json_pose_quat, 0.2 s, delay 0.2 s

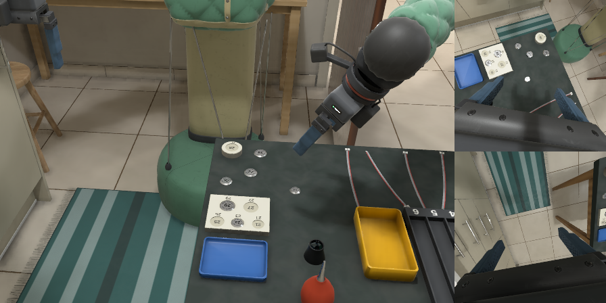R 854 -236 257, 0 0 -100, 0 100 0, 110. L 881 284 154, -26 -39 -88, -83 56 0, 104. Camera 1536 179 600, -79 -7 -61, -9 100 0
{"right": {"position": [0.854, -0.236, 0.257], "rotation": [0.001, 0.000, -1.000, 0.002], "gripper": 0.110}, "left": {"position": [0.881, 0.284, 0.154], "rotation": [0.214, 0.456, -0.857, 0.111], "gripper": 0.104}}

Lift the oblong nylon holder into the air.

{"right": {"rotation": [0.000, 0.000, -1.000, 0.001]}, "left": {"position": [0.909, 0.229, 0.121], "rotation": [0.247, 0.556, -0.773, 0.181]}}
